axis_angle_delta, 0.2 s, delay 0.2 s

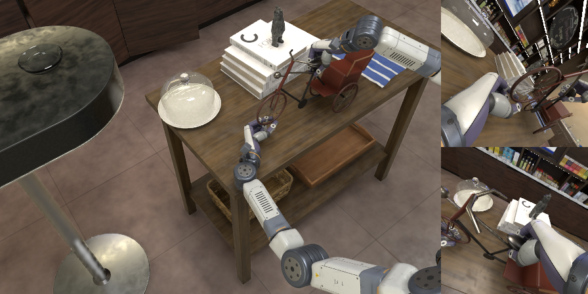R 749 -123 205, 7 25 -97, 100 -2 7, 0, tips 15 35 124, 22 53 126, 5 43 118, -12 48 122, -28 50 110. L 747 50 89, 1 -100 6, -100 -1 0, 1, tips 15 -35 124, 16 -58 126, 7 -43 74, -10 -40 66, -21 -39 60. Base. Camera 68 659 1064, 55 -33 -77, -58 -81 -7

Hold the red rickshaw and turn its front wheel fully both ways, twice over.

right position: 0.0 0.0 0.0; rotation: -0.07 -0.98 0.21 0.9; thumb: -0.3 2.4 -1.0; index: -0.2 -1.2 -0.4; middle: 0.0 -0.1 0.0; ring: 0.0 0.0 0.0; little: 0.0 0.0 0.0
left position: 0.0 2.6 0.3; rotation: 1.00 -0.02 0.00 4.5; gripper: 0.0; thumb: 0.0 -0.6 -0.2; index: 0.1 0.9 -0.2; ring: 0.0 0.0 -0.1; little: 0.0 0.0 0.0
